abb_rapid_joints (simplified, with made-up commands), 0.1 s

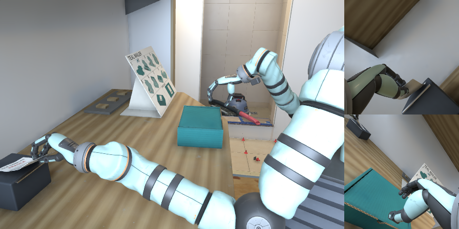R joints 32 13 -33 130 44 -121 73, 430 -40 134, 23 7 -97, 93 28 24, 44, tips 13 11 105, 18 67 105, 4 68 105. L joints 13 26 21 90 -9 -20 40, 568 538 111, 74 35 -57, -52 -24 -82, 0, tips 12 -34 104, 18 -41 105, 3 -45 105. Torso joints 275. Base. Camera 1 763 416, 58 -73 -35, -78 -63 0
T_ROB_R: MoveAbsJ [31.7,13.5,-32.7,130.4,43.8,-121.0,73.1], v10, fine, tool0;
T_ROB_R: g_MoveTo 43.9;
T_ROB_R: Set_thumb [12.8,11.1,104.6];
T_ROB_R: Set_index [17.8,67.3,105.4];
T_ROB_R: Set_middle [3.6,67.7,105.1];
T_ROB_L: MoveAbsJ [12.9,26.3,20.6,90.3,-9.4,-19.7,40.1], v10, fine, tool0;
T_ROB_L: g_MoveTo 0.0;
T_ROB_L: Set_thumb [12.1,-34.5,104.4];
T_ROB_L: Set_index [17.8,-41.4,105.2];
T_ROB_L: Set_middle [3.4,-44.8,104.8];
Set_torso [274.9];
Set_base [0.0,0.0,0.0];

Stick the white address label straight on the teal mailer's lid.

T_ROB_R: MoveAbsJ [31.8,13.5,-32.7,130.3,43.8,-120.8,73.0], v10, fine, tool0;
T_ROB_R: g_MoveTo 43.7;
T_ROB_R: Set_thumb [12.8,11.0,104.6];
T_ROB_R: Set_index [18.0,67.2,105.5];
T_ROB_R: Set_middle [3.7,67.8,105.1];
T_ROB_L: MoveAbsJ [11.2,27.7,20.6,95.9,-6.6,-23.3,40.7], v300, fine, tool0;
T_ROB_L: Set_thumb [13.9,-48.1,99.2];
T_ROB_L: Set_index [16.8,-31.5,101.4];
T_ROB_L: Set_middle [3.6,-41.3,103.1];
Set_base [0.0,0.2,0.0];
